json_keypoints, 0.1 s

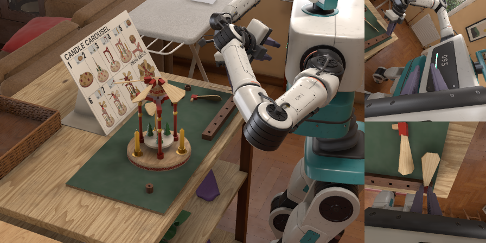R 314 -262 48, -27 7 -96, -23 -97 -1, 11. L 191 57 365, -37 -81 -46, -47 -26 84, 32. Base. Camera 119 1633 1109, 17 -83 -53, -98 -20 0
{"right": {"points": [346.3, -271.1, 163.0, 317.6, -247.3, 47.8, 310.4, -277.6, 47.6]}, "left": {"points": [235.4, 153.9, 419.4, 179.3, 49.8, 386.6, 203.5, 63.4, 342.9]}, "base": [0.0, 0.0, 0.000]}

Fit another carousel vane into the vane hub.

{"right": {"points": [346.9, -271.8, 164.0, 317.9, -250.1, 48.8, 311.6, -276.1, 48.6]}, "left": {"points": [235.7, 153.9, 419.3, 179.5, 49.8, 386.5, 203.7, 63.3, 342.8]}}
